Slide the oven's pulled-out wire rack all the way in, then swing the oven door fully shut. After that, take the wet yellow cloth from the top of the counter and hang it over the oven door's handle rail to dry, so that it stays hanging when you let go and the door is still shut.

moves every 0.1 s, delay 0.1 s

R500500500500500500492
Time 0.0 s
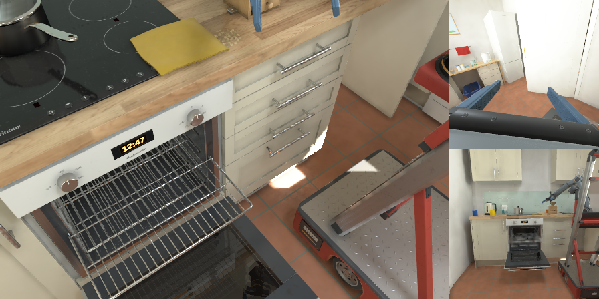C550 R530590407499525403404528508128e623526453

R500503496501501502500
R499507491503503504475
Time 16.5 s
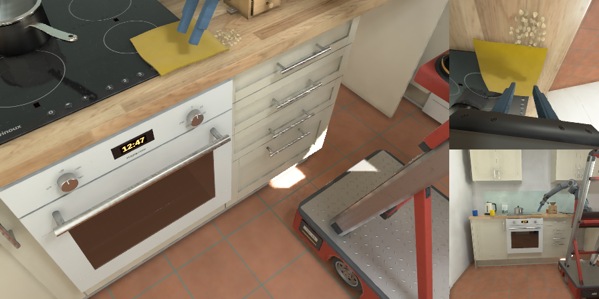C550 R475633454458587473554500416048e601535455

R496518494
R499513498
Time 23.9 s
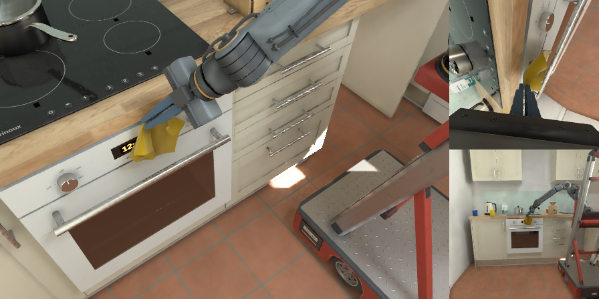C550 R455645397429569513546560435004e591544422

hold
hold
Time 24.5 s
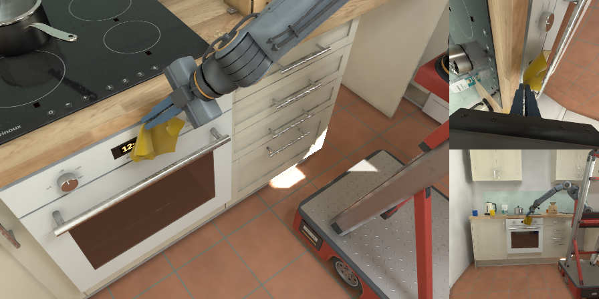C550 R455645397429569513546560435004e591544422

R497515505503500502500
R496525506504500503500
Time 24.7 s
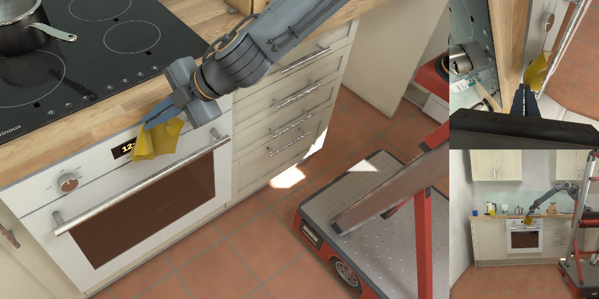C550 R455646398429569514546561435004e590545421

R496530506505500504500
R497534505505500504500
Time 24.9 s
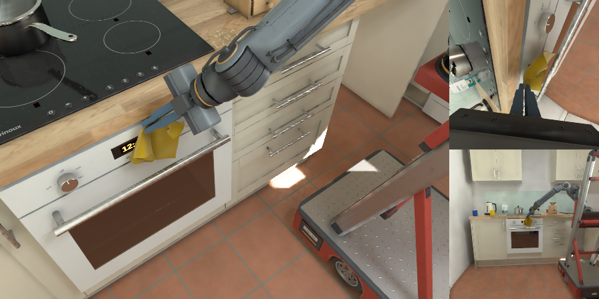C550 R454652399427567516545563437004e588547420

R498533504505500504500
R503530497504500503500
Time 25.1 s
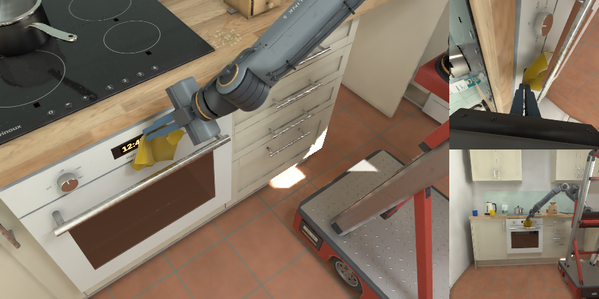C550 R453659400426564518543567439004e584550419

R509526489503500502500
R514520483
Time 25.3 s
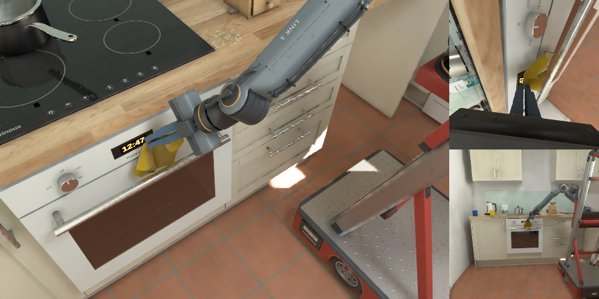C550 R454666400424562520541570441004e581554416

R517517481
R518517486
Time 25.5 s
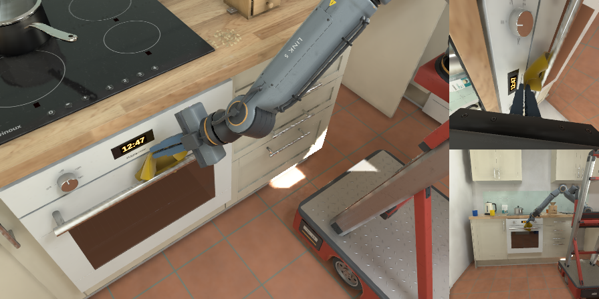C550 R456671396424561521541571442004e581556413

R516521492
R515522497
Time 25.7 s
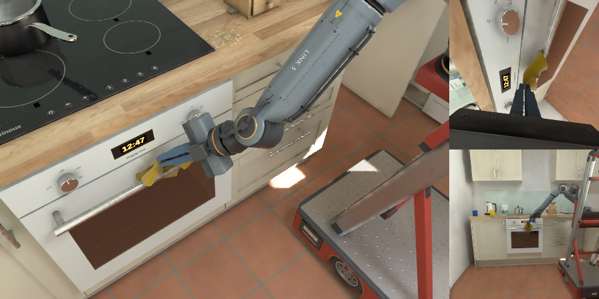C550 R460674393424561521540571442004e581557411

R515523501
R513522503
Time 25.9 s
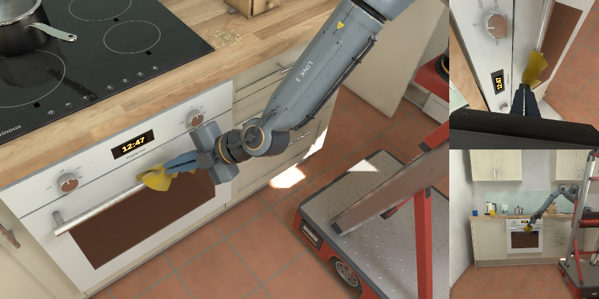C550 R464680392424561521541571442004e580558409

R512522503500500499500
R511521504
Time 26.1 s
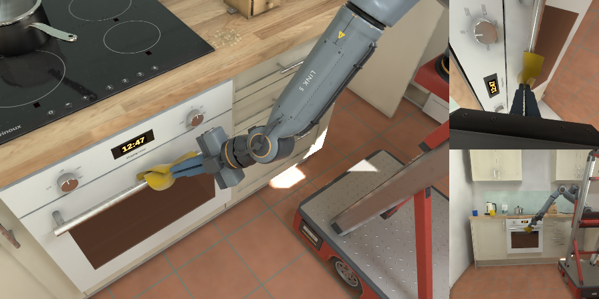C550 R467685392423561521541571442004e579559408

R510520505
R508516504
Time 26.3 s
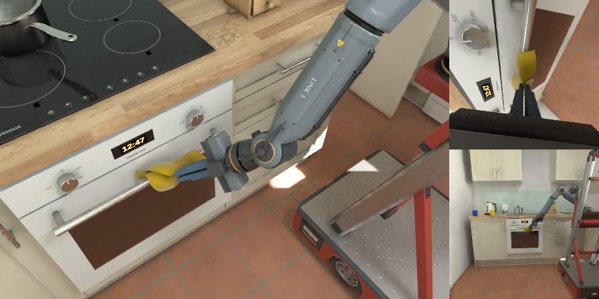C550 R469689393424561521541571442004e578561407

R506511502
R503506501
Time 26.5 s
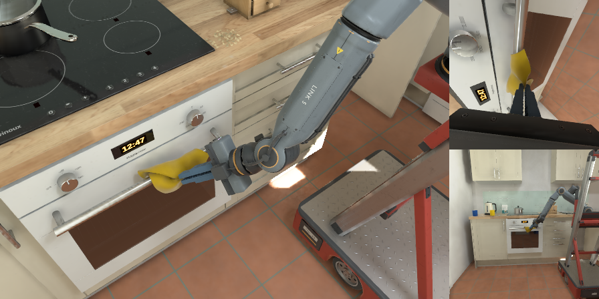C550 R471693394424561521541571442004e577563407

hold
hold
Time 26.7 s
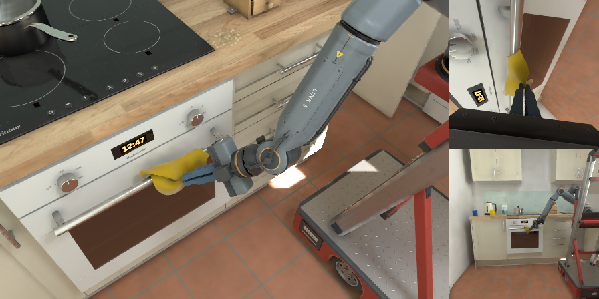C550 R471695394424561521541571442004e577563407

hold
hold
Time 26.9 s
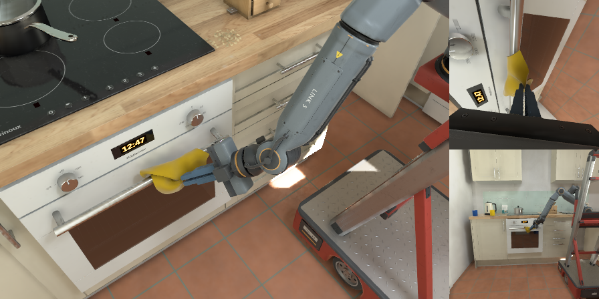C550 R471695394424561521541571442004e577563407

hold
hold
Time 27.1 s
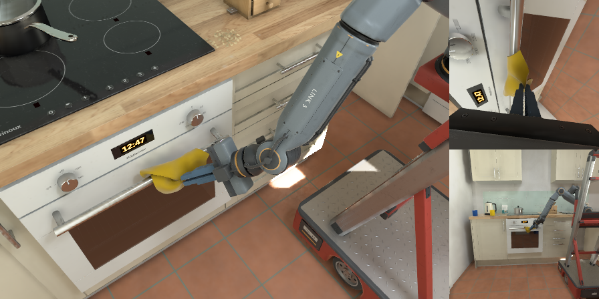C550 R471695394424561521541571442004e577563407

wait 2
R500500500500500500540
R500500500500500500540
R500499500500500500540
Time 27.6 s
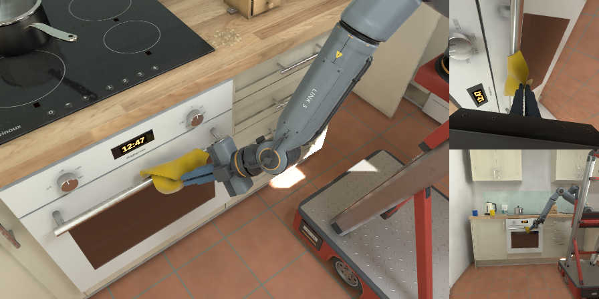C550 R471695394424562521541570442004e577563407

R500499500500500500540
R500500500500500500522
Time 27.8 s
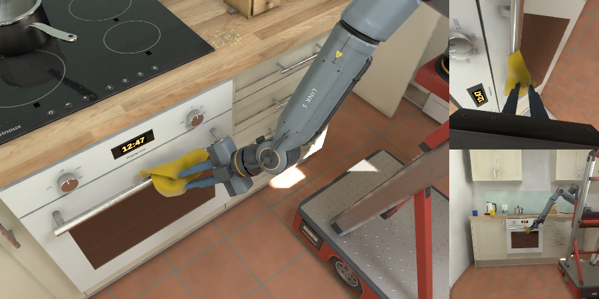C550 R471694394424562521541570442034e577563407

hold
R502500499
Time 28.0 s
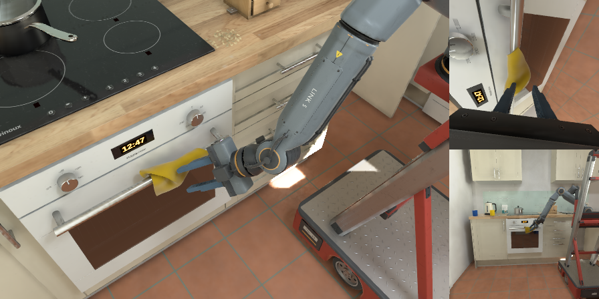C550 R471695394424562521541570442045e577563407

R507500496498500499500
R512501491496500497500
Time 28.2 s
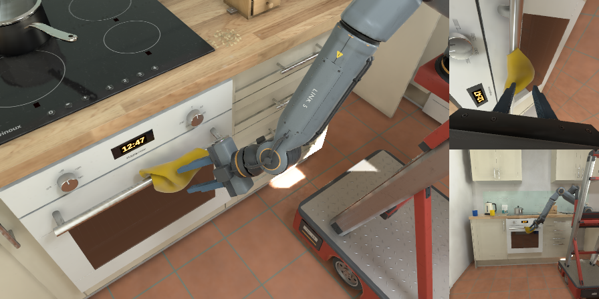C550 R472695394424562521541570442045e577563406

R515504486494500495500
R518509482493501494510
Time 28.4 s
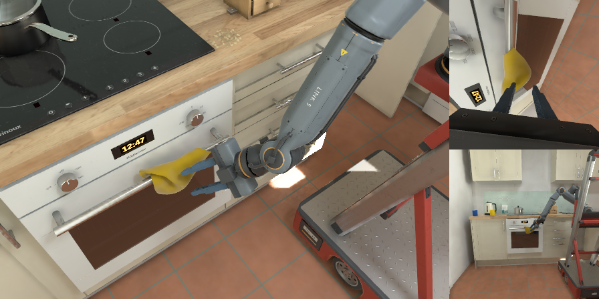C550 R475695391426565518543567439045e578562406

R518516478492501492500
R518521473490501491510
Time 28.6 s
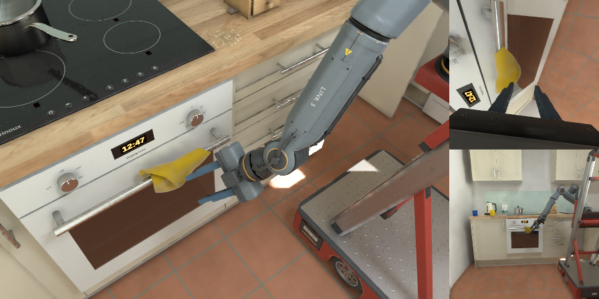C550 R479698387429569515546561435055e580561405

R517524471489501491500
R516523473490500492504
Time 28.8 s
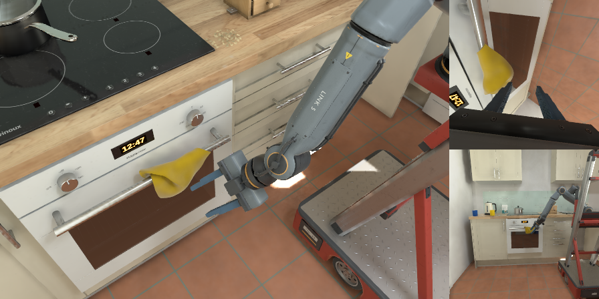C550 R483703381434575510549553430065e580562404

R512518479492500493500
R508512485495500495500
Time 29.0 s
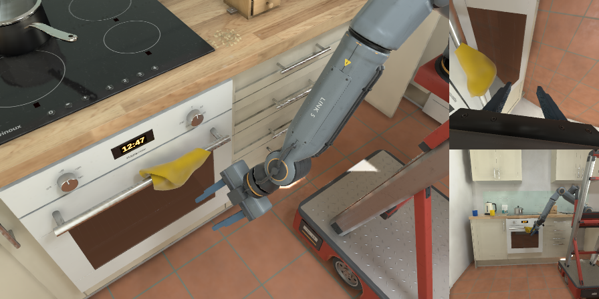C550 R486708375439579505552545427069e579563402

R504506493
hold
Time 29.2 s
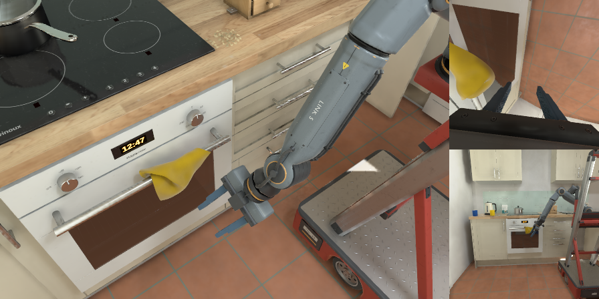C550 R487710372441581503553541426069e579565401

R500499500
hold
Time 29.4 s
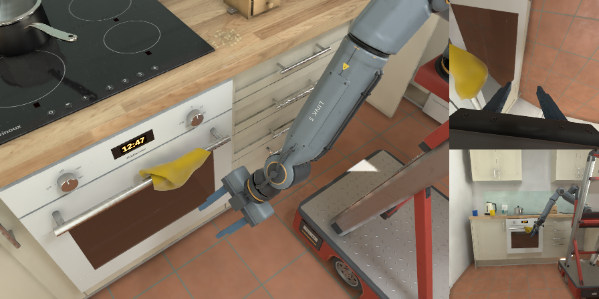C550 R487710372441581502553541426069e579565401

hold
hold
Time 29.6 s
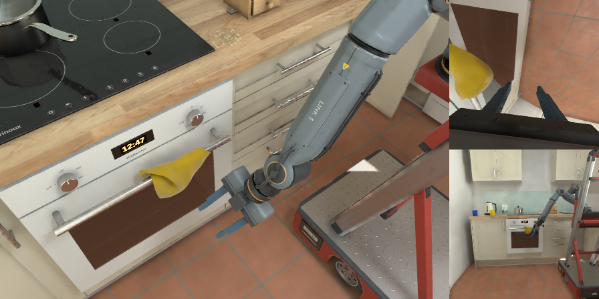C550 R487710372441581502553541426069e579565401

hold
hold
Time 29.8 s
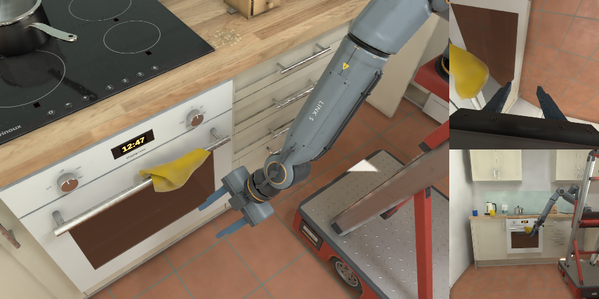C550 R487710372441581502553541426069e579565401

hold
hold
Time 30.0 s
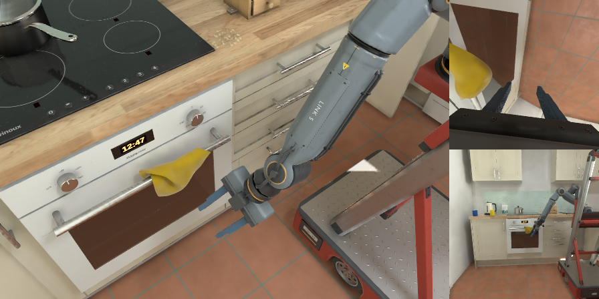C550 R487710372441581502553541426069e579565401

hold
hold
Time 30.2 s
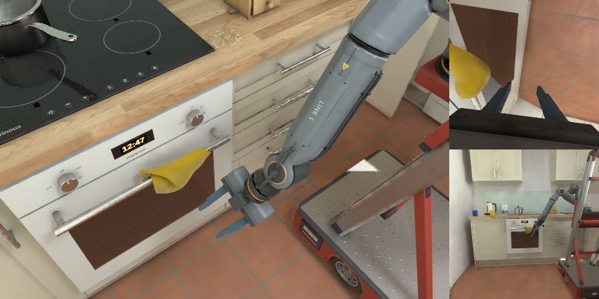C550 R487710372441581502553541426069e579565401

hold
hold
